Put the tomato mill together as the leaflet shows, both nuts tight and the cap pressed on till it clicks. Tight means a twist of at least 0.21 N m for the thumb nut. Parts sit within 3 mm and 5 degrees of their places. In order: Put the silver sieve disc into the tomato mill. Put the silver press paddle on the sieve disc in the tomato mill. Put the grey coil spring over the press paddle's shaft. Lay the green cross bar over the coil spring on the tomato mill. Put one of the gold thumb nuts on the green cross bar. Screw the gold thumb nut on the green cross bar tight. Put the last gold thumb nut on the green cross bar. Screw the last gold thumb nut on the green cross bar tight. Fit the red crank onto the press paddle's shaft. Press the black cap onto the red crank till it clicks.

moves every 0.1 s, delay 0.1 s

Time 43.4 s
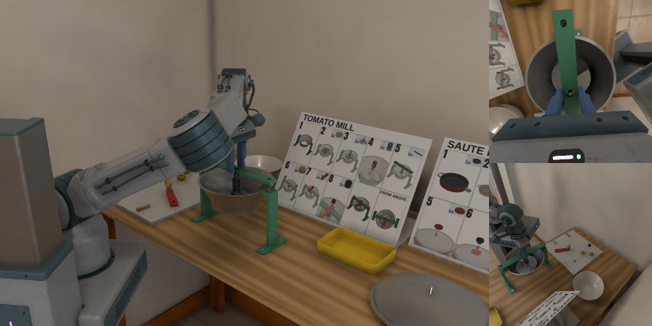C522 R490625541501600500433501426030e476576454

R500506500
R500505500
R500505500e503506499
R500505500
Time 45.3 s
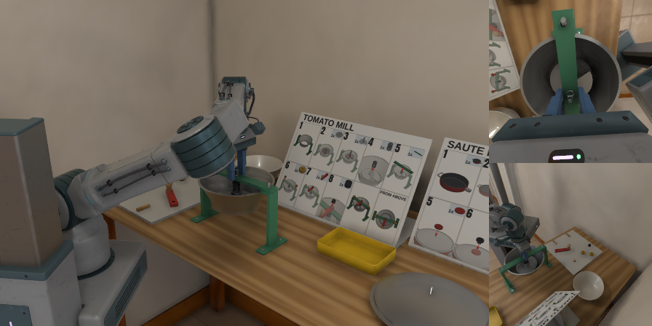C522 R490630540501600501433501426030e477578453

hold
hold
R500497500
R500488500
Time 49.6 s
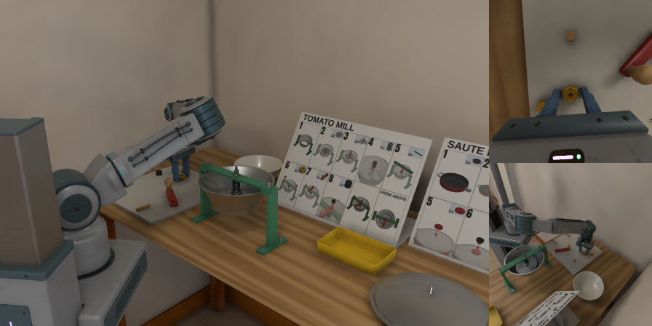C522 R441666624500600500447500415030e469590543

R500500500500500500490
R501493498500500500490
R503482495500500500490
R510470485501499500500
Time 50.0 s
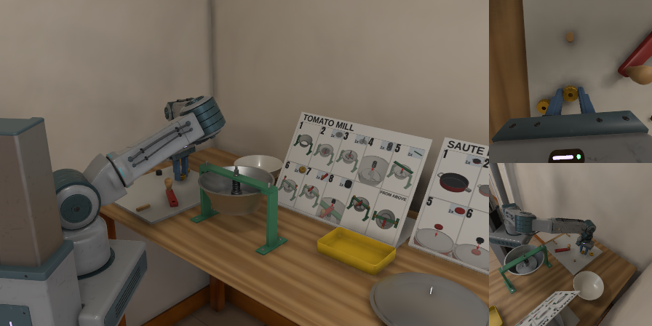C522 R441664624500600500447500415029e469590543

R518462472500497500500
R525458462500493500500
R527458458499489500500
R528459456499486500500
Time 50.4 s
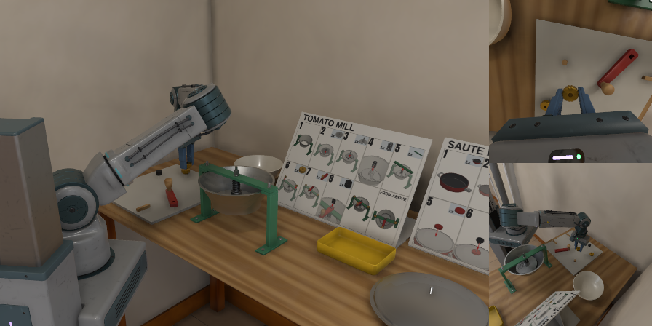C522 R449648612500600501453501412029e473580530

R529459455499485501500e512485450
R530460455499485501500e510489449
R531461454499485500500e507490450
R531463453500485500500
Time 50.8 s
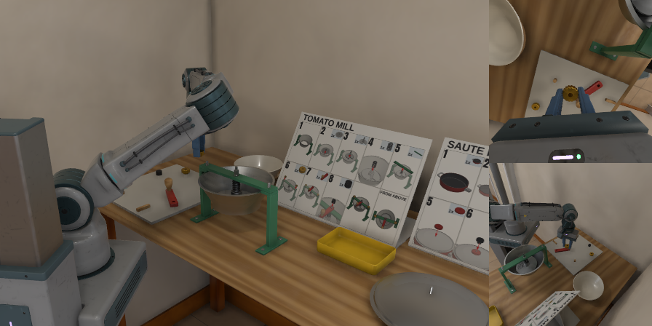C522 R462631593500600501473501404029e478573509

R531465452500485500500
R532469451499485500500
R533473449499485500500
R535479447499485500500e502509451
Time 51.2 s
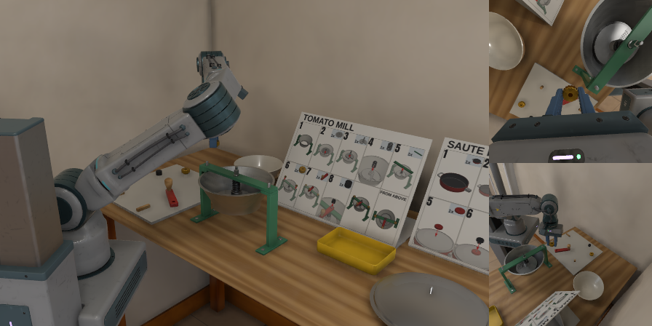C522 R475617572501600501495501400029e479570487

R536487445500485500500e497507450
R536493444500485500500e491502450
R536495444500485500500e486498452
R536498444500485500500e485499456
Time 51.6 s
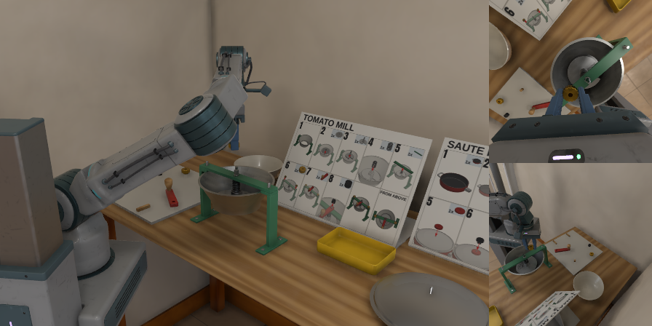C522 R490612549501600501517501401029e478572466

R537501444499486500500e483500460
R533506448499487500500e485502466
R528514457500490500500e490509471
R520519470500493500500
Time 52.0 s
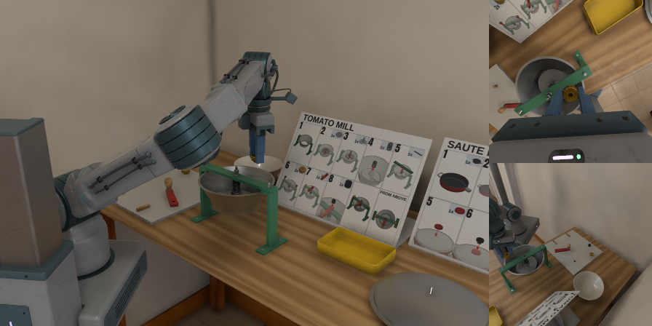C522 R506615524500600501538501407029e470573445

R510518485
R502513496
R500506500
R500501500
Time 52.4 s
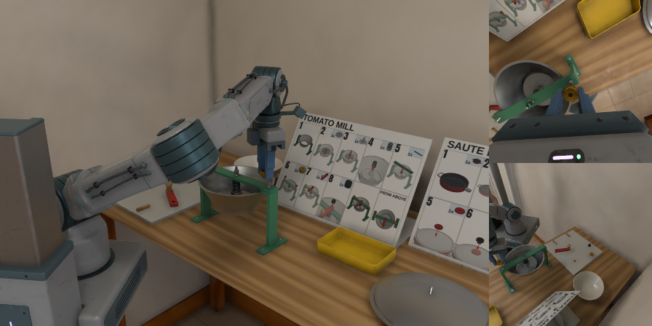C522 R509620520501600500540500408029e470576442

hold
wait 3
R502501501
R504503501500500499500
R504504502
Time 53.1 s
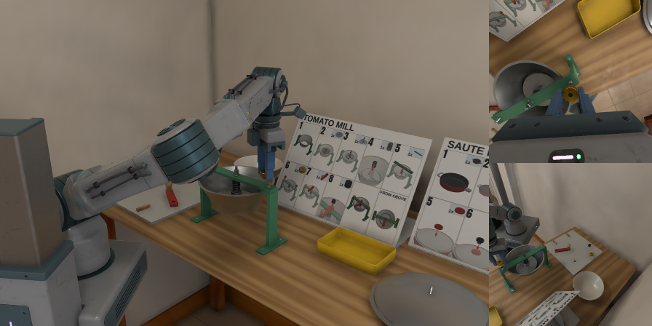C522 R509620521501600501540500408029e471577442

R504503502
R503503501
R501504500
R500505500
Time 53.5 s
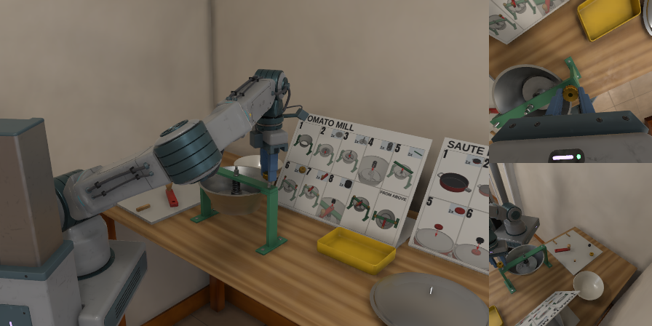C522 R511622521501600501540500408029e472577443

R500505500
R500505500
R500505500
R500505500
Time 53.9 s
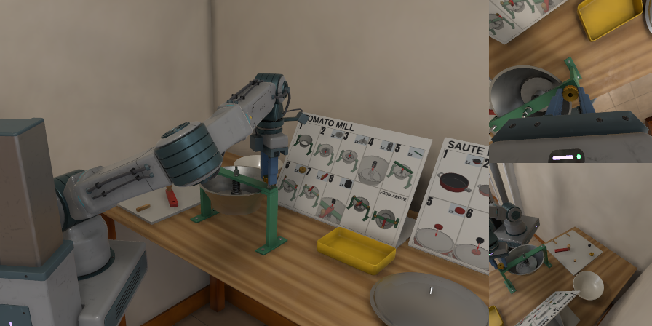C522 R511624521501600500540500408029e472578443

R500505500
R499504500
R500505500
R500500500
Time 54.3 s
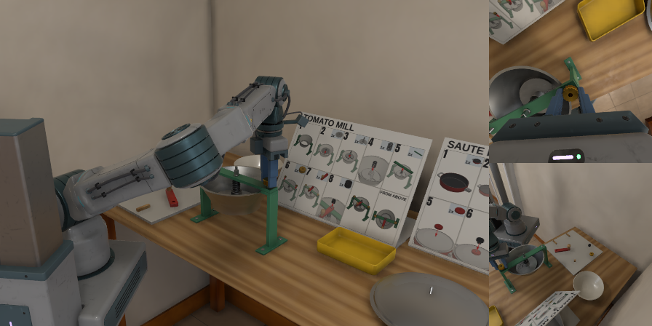C522 R511626521502600501540500408029e472579442

hold
hold
hold
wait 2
R500500500500504500500
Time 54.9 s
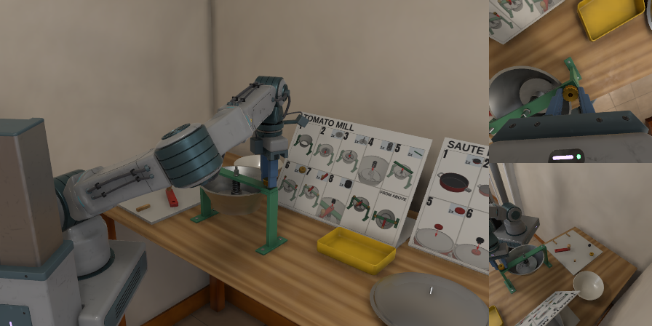C522 R511626521501600501540500408029e472579442

R500500500500525500500
R500500500500547500500
R500500500500558500500
R500500500500560500500e488477507
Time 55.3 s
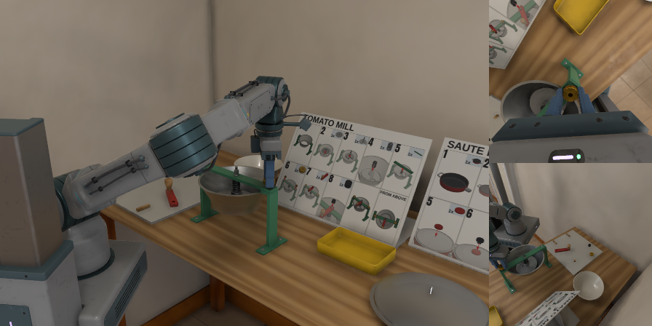C522 R511626521501600500495500400029e470574443

R500500499500561500500
R500499499500561500500
R500499499500561500500
R500499499500561500500
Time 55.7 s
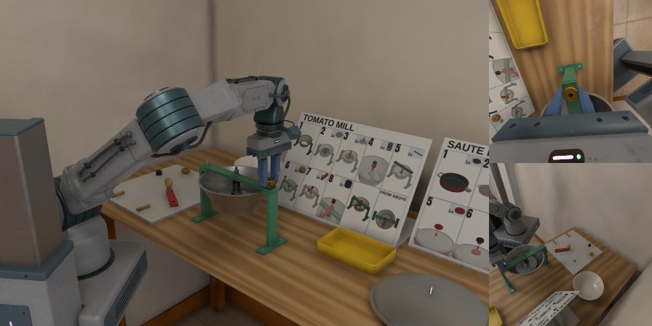C522 R511626521501600500419501441029e464564447

R500499499500560500500
R500499499500560500500
R499499499499561500500
R499499499499561500500
